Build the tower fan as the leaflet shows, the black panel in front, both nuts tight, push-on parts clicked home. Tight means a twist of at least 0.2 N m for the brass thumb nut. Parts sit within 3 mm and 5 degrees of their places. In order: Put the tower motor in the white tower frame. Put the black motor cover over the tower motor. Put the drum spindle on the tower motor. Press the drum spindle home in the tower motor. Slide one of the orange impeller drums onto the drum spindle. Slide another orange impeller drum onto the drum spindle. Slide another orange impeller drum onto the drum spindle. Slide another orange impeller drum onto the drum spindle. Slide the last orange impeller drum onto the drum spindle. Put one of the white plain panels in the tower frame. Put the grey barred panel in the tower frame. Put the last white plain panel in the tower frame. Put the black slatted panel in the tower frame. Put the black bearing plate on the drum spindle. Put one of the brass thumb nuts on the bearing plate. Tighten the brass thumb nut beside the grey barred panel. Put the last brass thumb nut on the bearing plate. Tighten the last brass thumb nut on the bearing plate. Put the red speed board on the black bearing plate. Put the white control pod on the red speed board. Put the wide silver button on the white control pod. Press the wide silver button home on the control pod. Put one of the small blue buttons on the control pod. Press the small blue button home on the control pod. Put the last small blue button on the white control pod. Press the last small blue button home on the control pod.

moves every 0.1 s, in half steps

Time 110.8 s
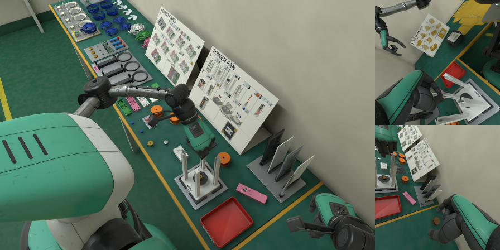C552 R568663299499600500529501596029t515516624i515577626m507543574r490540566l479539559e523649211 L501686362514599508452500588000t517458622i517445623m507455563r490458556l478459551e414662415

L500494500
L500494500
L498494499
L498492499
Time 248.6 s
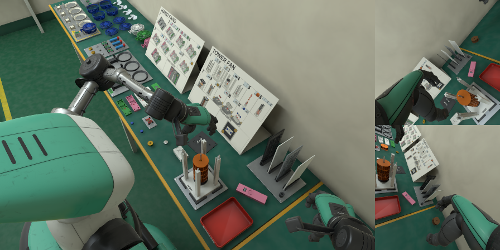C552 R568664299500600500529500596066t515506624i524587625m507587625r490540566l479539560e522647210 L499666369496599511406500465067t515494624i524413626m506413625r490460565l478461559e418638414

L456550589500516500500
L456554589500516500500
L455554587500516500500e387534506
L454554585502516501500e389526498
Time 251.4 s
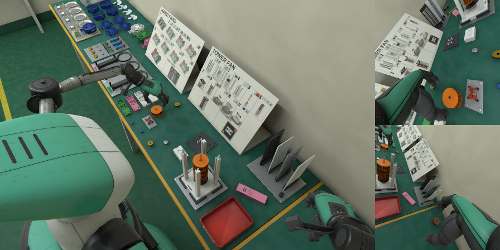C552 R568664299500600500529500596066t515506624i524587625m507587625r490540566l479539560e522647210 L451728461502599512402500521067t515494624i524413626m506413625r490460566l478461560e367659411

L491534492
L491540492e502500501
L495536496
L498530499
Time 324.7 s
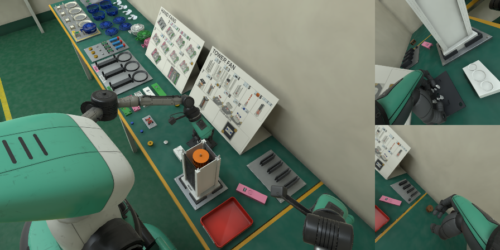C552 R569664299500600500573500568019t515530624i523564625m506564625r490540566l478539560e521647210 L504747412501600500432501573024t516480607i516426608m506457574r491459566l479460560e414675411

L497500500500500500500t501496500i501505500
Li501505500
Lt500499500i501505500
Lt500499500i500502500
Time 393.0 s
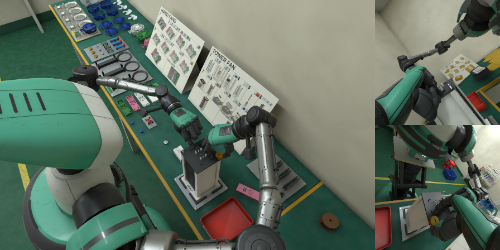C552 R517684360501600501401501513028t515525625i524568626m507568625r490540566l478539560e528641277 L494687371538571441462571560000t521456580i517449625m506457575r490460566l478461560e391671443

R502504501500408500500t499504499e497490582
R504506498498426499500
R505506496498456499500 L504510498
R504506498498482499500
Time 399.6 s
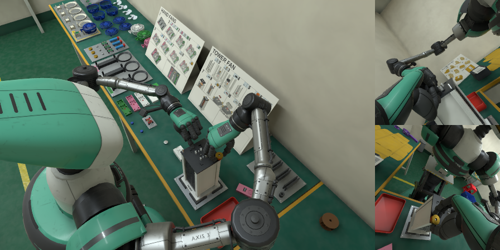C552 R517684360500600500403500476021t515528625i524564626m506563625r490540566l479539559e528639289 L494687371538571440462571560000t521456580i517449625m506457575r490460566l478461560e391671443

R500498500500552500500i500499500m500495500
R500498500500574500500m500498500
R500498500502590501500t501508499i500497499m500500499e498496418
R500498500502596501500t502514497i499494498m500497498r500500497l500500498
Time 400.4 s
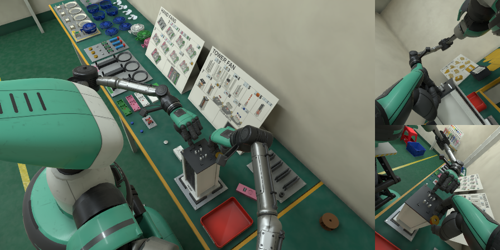C552 R518684360500600499445501583016t512528624i523560625m506559624r490540562l479539556e524636259 L494687371538571440462571560000t521456580i517450625m506457575r490460566l478461560e391671443

R496496502502594501500r500500497l500500498e475470453
R499496502502592501500r500500497l500500498
R501496503502592501500t506516495l500500498 L503510499
R503496502500592500500t506516496r500501497l500501498
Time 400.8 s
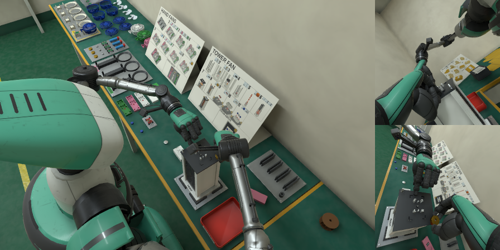C552 R518684360499600500511500599016t512529624i523560625m506560625r490540559l479539554e520630252 L494687371538571440462571560000t521456580i517450625m506457575r490460566l478461560e391671443

R503496502500592500500l500501498
R503496502501594498500e499454542
R502498501499588497500
R502498501499566497500i499494498r499502499l500501499 Li499500499
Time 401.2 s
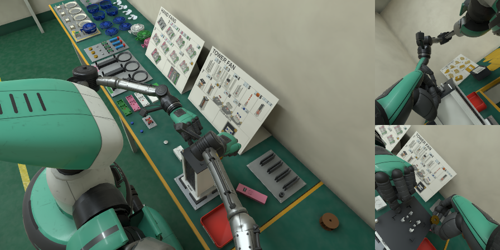C552 R518684359499600501571500571016t513529624i524561625m506560625r490541557l479540552e520622259 L494687371538571441462571560000t521456580i517450625m506457575r490460566l478461560e391671443

R502498501499544497500 Li499500499
R502498501498534499500 Li499500499
R502498501498532499500e498476532
R502498501498532499500
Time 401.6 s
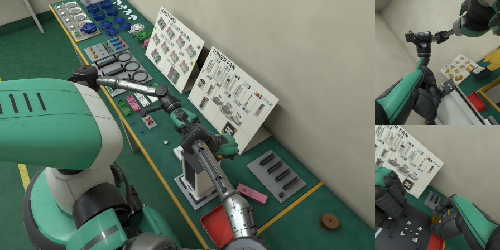C552 R518684359500600501588500548016t514530624i524561625m506560625r490543556l478541551e520618266 L494687371538571441462571560000t521456580i517450625m506457575r490460566l478461560e391671443

R502498501498532499500 Li499499499
R502500501500532500500
R500500500500532500500 L503512499
R500500500498532499500
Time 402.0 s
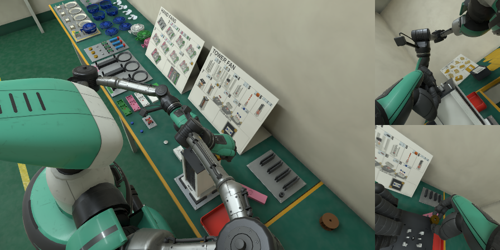C552 R518684359500600501597500525016t514530624i524562625m506560625r490543556l478541551e520615273 L494687371538571441462571560000t521456580i517449625m506457575r490460566l478461560e391671443

R502500501498532499500t503514496i498492497
R502500501499532502500e494486534
R501502498499534502500t503512497i499492498m500496499
R503504499500544500500t502511497i499493498m501497499
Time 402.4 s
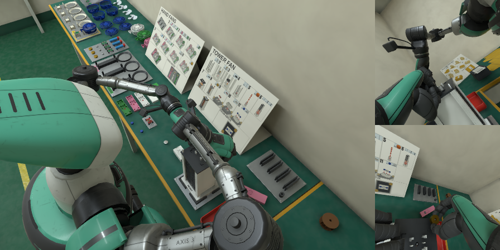C552 R518684359500600501600500501016t514530624i523562625m506560625r490543556l478541551e519613280 L494687371538571441462571560000t521456580i517449625m506457575r490460566l478461560e391671443

R502506501500546500500
R502506501497528501500
Rt503513496i499493498
Rt503514496i499492498m499495498 Li500501499
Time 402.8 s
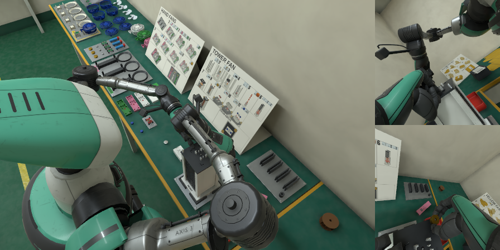C552 R518684359501600500598499479016t513530624i523562625m507560625r490543556l478541551e518612286 L494687371538571440462571560000t521456580i517449625m506457575r490460566l478461560e391671443

R503504499500500500500
hold
hold
R503500499500500500500 Li500502499
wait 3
R503504499499494502500t503511497i499494498m500497499
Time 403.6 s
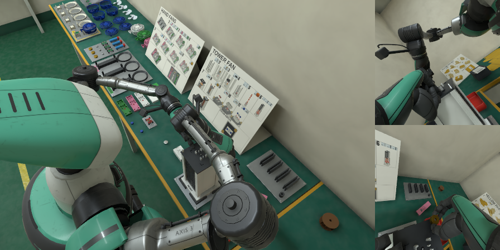C552 R518684359501600501598499479016t513530624i524561625m506560625r490543556l478541551e518612286 L494687371538571440462571560000t521456580i517449625m506457575r490460566l478461560e391671443

R503506499498484503500t501504499i500498499m500499499
R501504498498468503500t500499500i500501500m500501500 Li500502499
R501502498499450502500t499499500i500501500m500502500 Li500502499
R503500499502424501500t499498500i500501500m500503500e507518423 Li500502499
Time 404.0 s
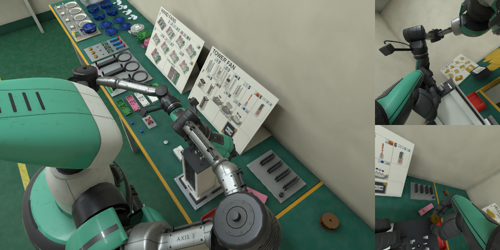C552 R518684359500600499600500502019t514529624i524564626m506561624r490543556l478541551e520614280 L494687371538571440462571560000t521456580i517449625m506457575r490460566l478461560e391671443

R504498500502404501500t499497500i500502500m500503500 Li500502499
R504496500500394500500t499495500i500503500m500504500e502542397 Li500502499
R507496504500394500500i499503500 Li500502499
R506498506503398499500t501499500i500503500m500503501r500499502l500499501 Li500502499
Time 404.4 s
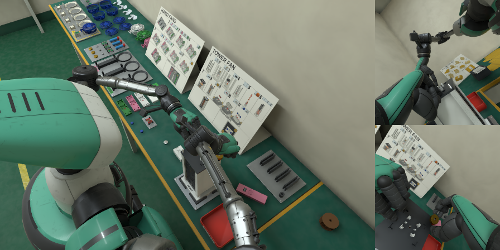C552 R519684359500600498572502569027t513524624i524567626m506565624r490543556l478541551e520622260 L494687371538571441462571560000t521456580i517449625m506457575r490460566l478461560e391671443

R506498506503402499500t501501500i500502500m500503501r501497503l501497503e495542442
R503498507503404499500t501501500r500498506l501498505e497530465
R498496506502406501500t501501500r500499504
R497498505502406501500r500500503l500500502e517552506
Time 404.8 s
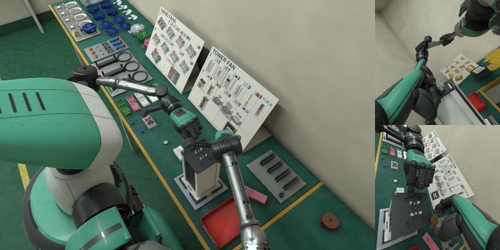C552 R518683360501600498509502600028t514525624i524569626m506568625r490540561l479539555e520629253 L494687371538571441462571560000t521456580i517449625m506457575r490460566l478461560e391671443

R495500504502402501500r500500502l500500502e526564522
R494502501501398503500r500500502
R496500500501396503500r500500502l501500502 L503510499
R497500501501394503500t500501500r500500502e522516573
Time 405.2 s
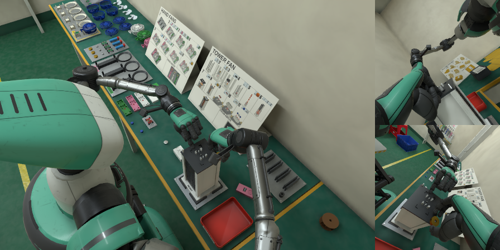C552 R517684360502600499439502579029t515524624i524569626m506568625r490540564l479539558e525640261 L494687371538571441462571560000t521456580i517449625m506457575r490460566l478461560e391671443

R498502499501392503500l500500502
R500502500500392500500e514508592
R501504498500394500500e507502595
R503504499497402501500e500492588 L503512499
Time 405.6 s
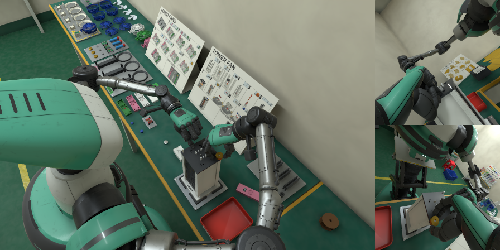C552 R517684360501600502401501513029t515525624i523570626m506568625r490540565l478539559e528641279 L494687371538571440462571560000t521456580i517449625m506457575r490460566l478461560e391671443

R504506498497416501500i500499500
R504506498498442499500i500499500 Li500501499
R504504498498472499500 L504510498i500502499
hold
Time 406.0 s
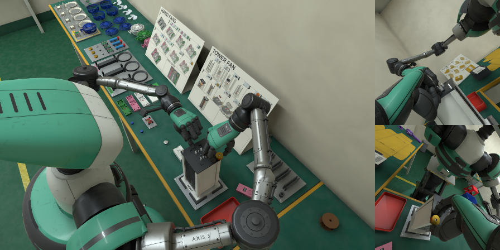C552 R517684359501600501405501469027t515525624i524568626m506567625r490540565l478539559e528641289 L494687371538571440462571560000t521456580i517449625m506457575r490460566l478461560e391671443

Rm501501500
hold
R502502501499502502500t500505500i500494500m500496501r500500501
R502500501499508502500m500496501e499494497
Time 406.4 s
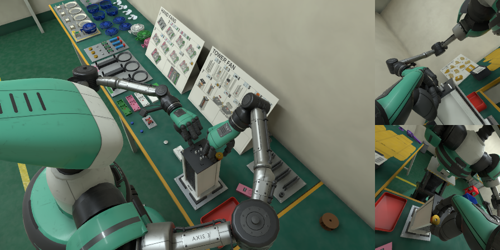C552 R517685359500600500404500470023t515527624i524565626m506565625r490540566l478539560e528641290 L494687371538571440462571560000t521456580i517449625m506457575r490460566l478461560e391671443

R502500501497518501500t500505500i500494500m500496500e499492490
R500498500499532502500t500499500i500494500m500494500
R500498500500552500500i500499500
R500498500500574500500m500494500e502496435
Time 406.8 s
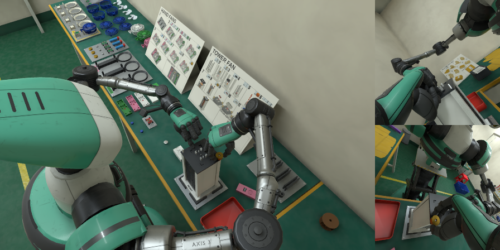C552 R517684360500600499400500501020t514526625i524562626m506560626r490540566l478539560e528640284 L494687371538571440462571560000t521456580i517450625m506457575r490460566l478461560e391671443

R502498501502590501500t501508499i499495499m500499499
R500496500502596501500t502514497i499492498m500497498r500500498l501501498
R500498500502596501500t502519495i499491497m499495496r500500497e487490413
R497496501502596501500t504518495r500500497l501500497
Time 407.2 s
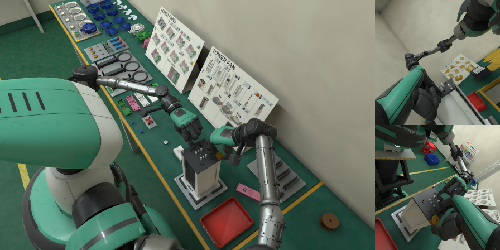C552 R517684360500600499424501566016t512528625i524559626m506559625r490540564l479540558e527639267 L494687371538571440462571560000t521456580i517450625m506457575r490460566l478461560e391671443

R496496502502596501500r500500497l500500497 Li500501499
R496494502502596501500t505517496m500495498r500500497
R498494503502596501500r500500497l500500498e477472452 Li500500499
R501494503502594501500t506517495r500500497l501501498
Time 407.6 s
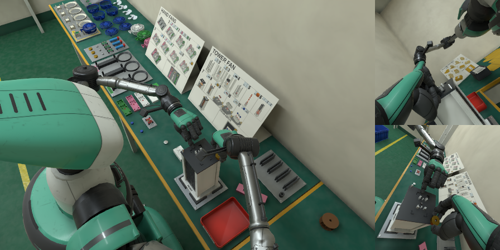C552 R518684360499600500486500599016t512528625i524559625m506559625r490540560l479540555e522635254 L494687371538571440462571560000t521456580i517450625m506457575r490460566l478461560e391671443

R502494501500592500500
R503496502500590500500r500501497l500501498
R503496502501592498500
R503496499501594498500
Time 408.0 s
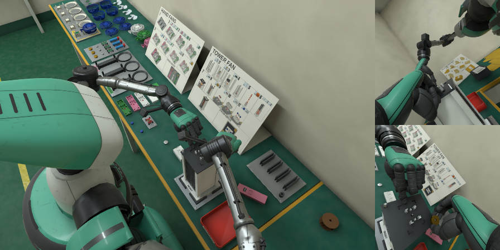C552 R518684360499600500552500586016t513528624i525560626m506560625r490541557l479541552e521629253 L494687371538571441462571560000t521456580i517450625m506457575r490460566l478461560e391671443

R503496499498596499500r500501499l500501499e506452561
R501498498498596499500 Li499500499
R499498497498598499500 Li499500499
R499500497498598499500i497490497r499501499l500500499e499460597 Li499499500
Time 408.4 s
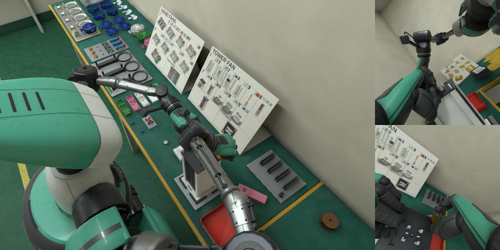C552 R518684359499600501595501531016t515529624i525561626m506560625r490541557l478542551e522621268 L494687371538571440462571560000t521456580i517449625m506457575r490460566l478461560e391671443

R498502499497592498500
R498502499497578498500
R500504500497558501500
R501504498497530501500e494490532
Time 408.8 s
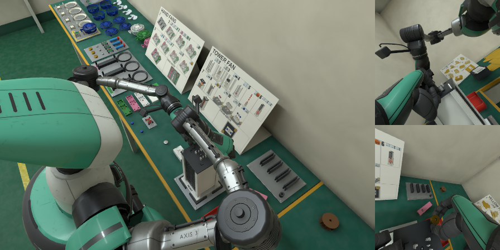C552 R518684359500600501598500481016t515529624i524561626m506560625r490542556l478542551e521617284 L494687371538571440462571560000t521456580i517449625m506457575r490460566l478461560e391671443

Li500501499
hold
hold
R500504500499494502500t501510498i499493498m500497499r500501500
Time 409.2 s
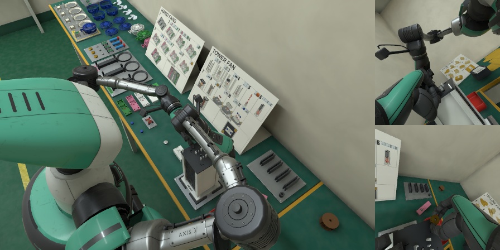C552 R518684359501600501598500480016t515529624i524561626m506559625r490542556l478542551e520616286 L494687371538571440462571560000t521456580i517449625m506457575r490460566l478461560e391671443

R502504501499486502500t500502500i500498500m500499500r500501500
R501504498497468501500t500499500i500501500m500501500r500499500
R501502498497448501500t500499500i500501500m500502500r500499500
R503500499499424502500t500498500i499502500m500503500
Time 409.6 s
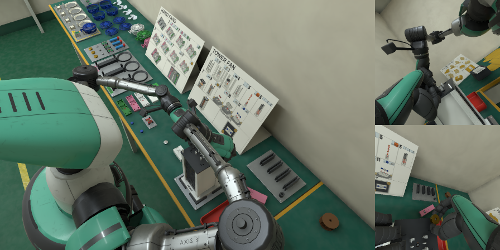C552 R518684359500600499600500509019t517528624i524564627m506561625r490542556l478542551e521617280 L494687371538571440462571560000t521456580i517449625m506457575r490460566l478461560e391671443

R504498500500404500500t499497500m500503500e504528402
R504496500500394500500t498494500i500506499m500507500r500499502l500499501
R506496502501394498500t497493500i500505499r500499506l501498505
R507496504503396499500t498496500r500500505l500499504e492544421 Li500501499
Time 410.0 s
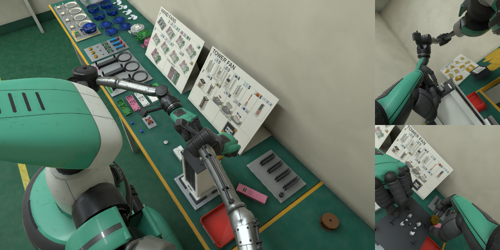C552 R519684359500600498566501575031t515522624i523569626m506568625r490541560l478540554e522625260 L494687371538571441462571560000t521456580i517449625m506457575r490460566l478461560e391671443

R506496506503400499500t500501500r500500503l501498504e491536440
R503496507503404499500t500503500i500499500r500500502l501499504e496530466
R500500504503406499500r500500502l501499504 L503512499
R498500503502406501500r500500502e512540503
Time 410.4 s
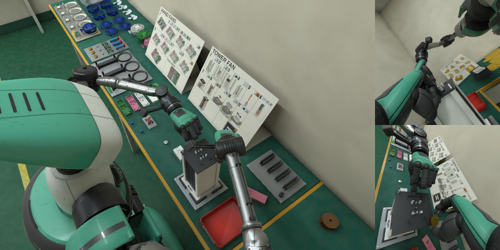C552 R518684360501600499501501600029t515524624i523568626m506568625r490541563l479539559e521632252 L494687371538571440462571560000t521456580i517449625m506457575r490460566l478461560e391671443

R496500502500402500500t500501500r500500502
R494500501500398500500r500500502
R497500501502394501500
R497502501502392501500r500499501
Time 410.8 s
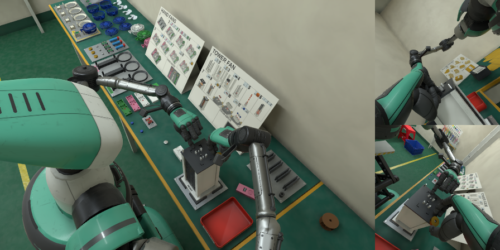C552 R517684360501600500432501573029t515524625i523568626m506568625r490541565l479539559e525639260 L494687371538571441462571560000t521456580i517449625m506457575r490460566l478461560e391671443

R500502500502392501500t499502500e520516587
R501502498499392502500r500500501
R501502498499392502500e508504598
R502504494497400501500e500492588
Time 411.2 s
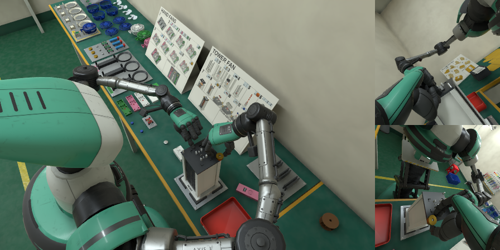C552 R517684361500600502400500504028t515525625i521568625m506568625r490540566l479539559e528641279 L494687371538570440462571559000t521456580i516445626m506457575r490460566l478461560e391671443

R503506488498416499500t500502499i503499499
R507508485497440498500t500501500i504500500e495496544 Li500505498
R509508487496470500500t500499500e496494524 L504510500i500506498
Rt500499500i504501501 L503510502502498501500i501509498
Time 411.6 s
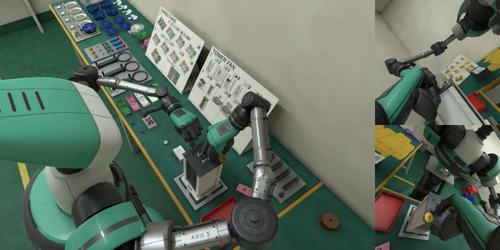C552 R517684361499600502404500471027t515526624i522567625m506568625r490540566l479539559e527640290 L494687371538570440463571559000t521456580i515438628m506457575r490460566l478461560e392671443

R507506490497496498500i504502501 Li501511497
Li502513497
Rt500502500i503500500m500499500 Li502515496
R507508485496504500500t500505500i502497500m500496500 Li502516496
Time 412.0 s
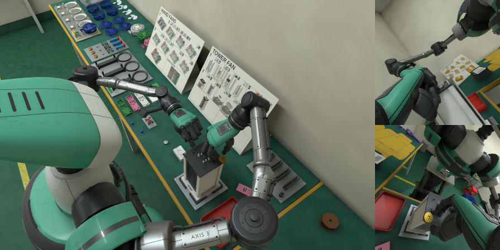C552 R517684361500600502404500470025t515527624i522566625m506568625r490540566l479539559e527640290 L494687371539570440462571559000t521456580i515438628m506457575r490460566l478461560e391671443

R509508482494510498500 Li503518495
R511506483494524498500t500505500m500496501 Li503519495
R510506488497540498500t500504500i502497501m500496501 Li503520494
R508506488497562498500t500504500m500496500e504502443 Li503521494
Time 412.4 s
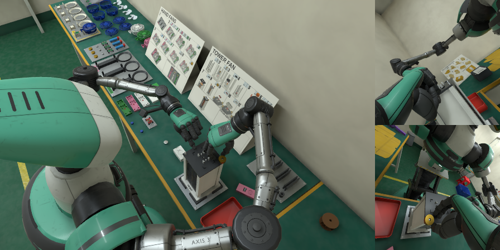C552 R517684360500600500400500494016t513532624i522564626m506562626r490540566l479539559e528640286 L494687371539570440463571559000t521456580i515442627m506457575r490460566l478461560e391671443

R505506489496582500500t501504500i502495500m500495500e500494423 Li503520493
R505504489497592501500t503505500i501493499m500495500 L502510501i503520493
R502502489499594502500t506505500i501493499m500495500 Li504520492
R498500492500596500500t508502500i500496499m501500500e484492411 Li503514493
